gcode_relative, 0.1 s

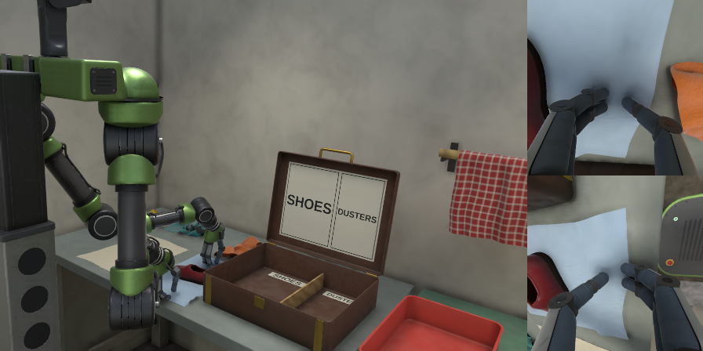R 358 -54 801, 29 0 -96, -96 1 -29, 17, tips 0 -18 146, 12 16 147, -12 16 147. L 635 0 798, 0 0 -100, 100 0 0, 18, tips 0 18 146, 12 -17 147, -12 -17 147. Base. Camera -602 -1075 1532, 80 56 -23, 58 -81 5

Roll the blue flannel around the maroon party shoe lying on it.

T1 G91 G1 X1.5 Y-2.0 Z20.7 A0.0 B0.0 C0.0 S44.1
T1 M100 (index) 0.0 2.6 -0.5
T1 M100 (middle) 0.0 2.8 -0.4
T2 G91 G1 X-4.0 Y4.6 Z18.5 A0.0 B0.1 C0.5 S35.5
